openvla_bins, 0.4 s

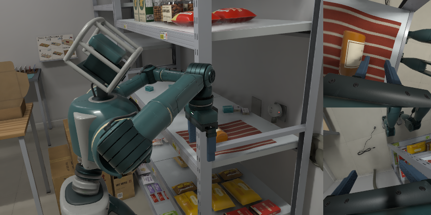R 112 111 812, 6 94 34, -30 -31 90, 110. L 168 82 1264, 13 98 15, -95 16 -26, 39. Base. Camera 601, -6 -94 -34

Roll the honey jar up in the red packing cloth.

128 128 128 128 128 128 255 111 149 128 136 126 130 80 128 128 128
